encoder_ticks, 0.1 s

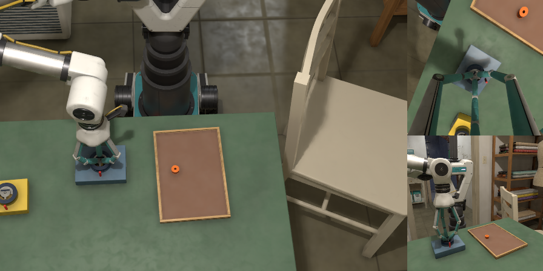R joints 125 55 -117 142 96 -76 80, 429 -174 59, 0 0 -100, 100 5 0, 11, tips 0 -12 198, 11 6 198, -10 5 199. Torso joints 249. Camera 1137 -8 1550, -46 6 -89, 3 100 5
3468,2673,720,3663,3146,1186,2957,11,0,-12,198,11,6,198,-10,5,199,249

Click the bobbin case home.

3469,2673,721,3663,3147,1186,2957,3,0,-10,197,7,4,197,-5,3,197,249
